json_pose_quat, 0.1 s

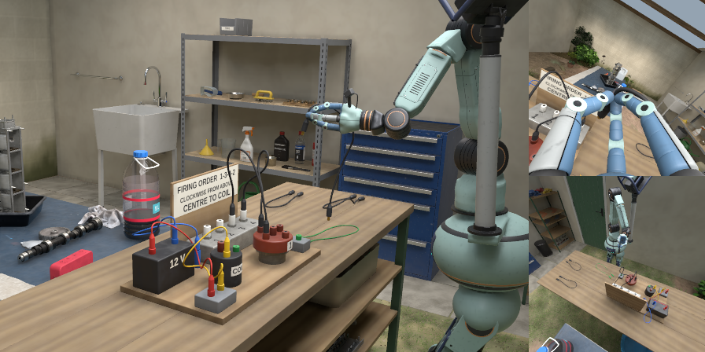R 434 275 1271, 99 15 2, 15 -99 -4, 0, tips 0 -14 148, 5 2 149, -5 1 149. Base. Camera -277 1820 1491, 48 -85 -24, -87 -50 3
{"arm": {"position": [0.434, 0.275, 1.271], "rotation": [0.066, -0.700, -0.038, -0.710], "gripper": 0.000, "thumb": [0.000, -0.014, 0.148], "index": [0.005, 0.002, 0.149], "middle": [-0.005, 0.001, 0.149]}, "base": [0.000, 0.000, 0.000]}

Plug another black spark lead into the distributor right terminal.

{"arm": {"position": [0.480, 0.262, 1.240], "rotation": [0.064, -0.694, -0.077, -0.713], "gripper": 0.040, "thumb": [0.000, 0.015, 0.129], "index": [-0.031, -0.018, 0.115], "middle": [0.032, -0.018, 0.114]}}
